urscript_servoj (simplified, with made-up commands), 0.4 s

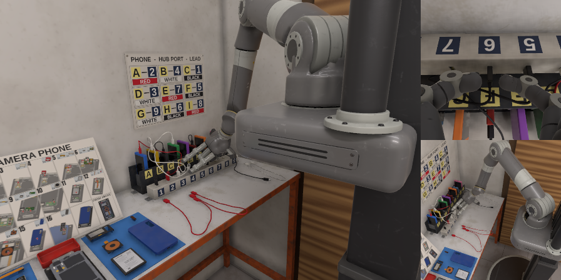R joints 36 62 6 102 -41 -25 -66, 658 -257 846, 60 1 -80, 4 100 5, 22, tips 0 -24 158, 30 125 157, 0 21 160, -30 125 157. Torso joints 904. Base. Camera -153 535 1267, 68 -68 -27, -72 -70 -4
servoj([0.6268, 1.0865, 0.0979, 1.7850, -0.7110, -0.4364, -1.1439])
rq_move(219)
set_thumb([0.000, -0.024, 0.158])
set_index([0.030, 0.125, 0.157])
set_middle([0.000, 0.021, 0.160])
set_ring([-0.030, 0.125, 0.157])
set_torso([0.904])
set_base([0.000, 0.000, 0.0000])

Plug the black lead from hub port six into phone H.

servoj([0.6504, 1.0056, 0.0743, 1.9107, -0.6897, -0.4963, -1.1593])
rq_move(222)
set_thumb([0.000, -0.023, 0.158])
set_middle([0.000, 0.020, 0.160])
set_base([0.000, 0.000, -0.0001])
